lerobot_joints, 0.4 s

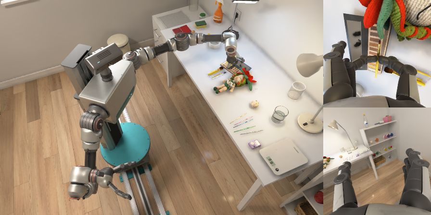R joints 6 39 63 125 -94 82 -99, 423 -492 274, 96 26 -7, 25 -96 -13, 126, tips 0 -75 145, 23 74 147, 0 74 147, -23 74 147. L joints 96 49 -89 38 -103 81 -131, 717 608 67, 21 25 -95, -48 -82 -32, 0, tips 0 12 129, 23 -77 145, 0 -6 131, -23 -79 145. Torso joints 463. Base. Camera 746 -779 1308, -26 55 -80, 93 35 -6
{"right_j1.pos": 6.2, "right_j2.pos": 38.8, "right_j3.pos": 62.9, "right_j4.pos": 124.9, "right_j5.pos": -93.7, "right_j6.pos": 81.8, "right_j7.pos": -98.6, "right_grip.pos": 100, "right_thumb_x.pos": 0.0, "right_thumb_y.pos": -75.3, "right_thumb_z.pos": 145.1, "right_index_x.pos": 23.0, "right_index_y.pos": 73.6, "right_index_z.pos": 146.7, "right_middle_x.pos": 0.0, "right_middle_y.pos": 73.6, "right_middle_z.pos": 146.7, "right_ring_x.pos": -23.0, "right_ring_y.pos": 73.6, "right_ring_z.pos": 146.7, "left_j1.pos": 95.6, "left_j2.pos": 48.9, "left_j3.pos": -89.4, "left_j4.pos": 38.4, "left_j5.pos": -103.4, "left_j6.pos": 81.0, "left_j7.pos": -131.4, "left_grip.pos": 0, "left_thumb_x.pos": 0.0, "left_thumb_y.pos": 11.5, "left_thumb_z.pos": 128.9, "left_index_x.pos": 23.0, "left_index_y.pos": -77.3, "left_index_z.pos": 145.3, "left_middle_x.pos": 0.0, "left_middle_y.pos": -6.2, "left_middle_z.pos": 131.5, "left_ring_x.pos": -23.0, "left_ring_y.pos": -78.6, "left_ring_z.pos": 145.2, "t1.pos": 463.2, "forward.pos": 0.0, "left.pos": 0.0, "turn_left.pos": 0.0}

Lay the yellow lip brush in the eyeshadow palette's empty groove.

{"right_j1.pos": 6.2, "right_j2.pos": 38.8, "right_j3.pos": 62.9, "right_j4.pos": 124.9, "right_j5.pos": -93.7, "right_j6.pos": 81.8, "right_j7.pos": -98.6, "right_grip.pos": 100, "right_thumb_x.pos": 0.0, "right_thumb_y.pos": -75.3, "right_thumb_z.pos": 145.1, "right_index_x.pos": 23.0, "right_index_y.pos": 73.6, "right_index_z.pos": 146.8, "right_middle_x.pos": 0.0, "right_middle_y.pos": 73.6, "right_middle_z.pos": 146.8, "right_ring_x.pos": -23.0, "right_ring_y.pos": 73.6, "right_ring_z.pos": 146.8, "left_j1.pos": 94.0, "left_j2.pos": 49.3, "left_j3.pos": -89.2, "left_j4.pos": 38.8, "left_j5.pos": -103.1, "left_j6.pos": 79.4, "left_j7.pos": -131.0, "left_grip.pos": 0, "left_thumb_x.pos": 0.0, "left_thumb_y.pos": 4.6, "left_thumb_z.pos": 124.0, "left_index_x.pos": 23.0, "left_index_y.pos": -77.2, "left_index_z.pos": 145.4, "left_middle_x.pos": 0.0, "left_middle_y.pos": 3.8, "left_middle_z.pos": 125.8, "left_ring_x.pos": -23.0, "left_ring_y.pos": -78.3, "left_ring_z.pos": 145.3, "t1.pos": 463.3, "forward.pos": 0.0, "left.pos": 0.0, "turn_left.pos": 0.0}
